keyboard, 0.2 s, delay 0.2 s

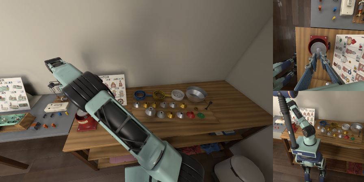R -398 514 447, 1 100 -1, -43 1 90, 15. Base. Camera 761, 0 67 74, 100 0 0

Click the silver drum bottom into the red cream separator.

> x15
